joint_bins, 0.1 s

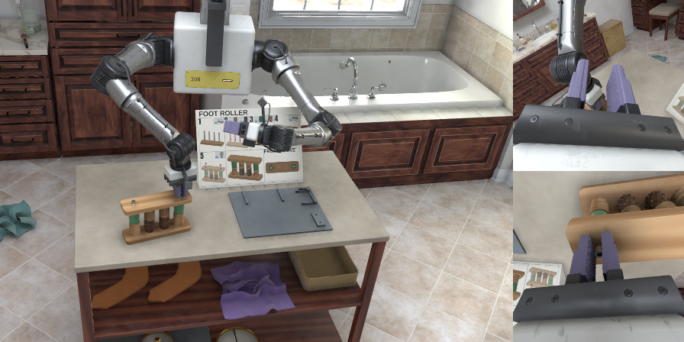R joints 100 21 -125 87 103 -59 34, 567 -113 156, 0 0 -100, 42 -91 0, 12. L joints 60 30 -51 88 144 -67 81, 525 40 386, -35 -94 1, -81 30 -50, 26. Torso joints 383. Base. Camera 2155 -98 1281, -83 12 -54, 9 99 9

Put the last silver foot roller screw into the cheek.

128 128 128 128 128 128 128 73 128 128 128 128 128 128 128 70 128 128 128 128
